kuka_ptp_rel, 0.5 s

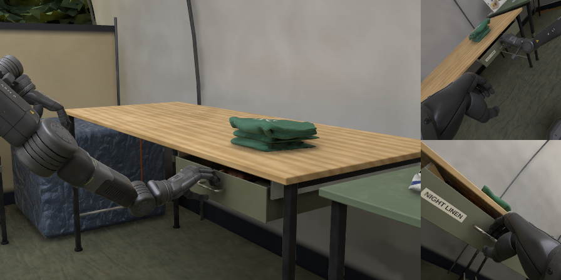R joints 46 19 -66 40 -92 -43 152, 706 -220 684, 85 -1 -53, 53 0 85, 28, tips 15 25 124, 21 67 125, 4 68 125, -12 69 122, -28 71 109. L joints 40 38 -54 140 25 -92 53, 361 83 830, 3 -7 -100, -94 33 -5, 31, tips 15 -24 124, 21 -70 125, 4 -70 125, -12 -70 122, -27 -72 109. Torso joints 231. Base. Camera -1 -1321 1062, 54 83 -18, 84 -55 0

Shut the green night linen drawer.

R: PTP_REL {A1 -1.42, A2 1.98, A3 1.38, A4 4.85, A5 1.78, A6 0.35, A7 -3.69}
R: GRIP(41.7)
R: SET_index({index_x 0.5, index_y 1.4, index_z 0.1})
R: SET_middle({middle_x -0.7, middle_y 1.0, middle_z 0.1})
L: GRIP(31.0)
SET_base({forward 0.3, left 0.0, turn_left 0.05})
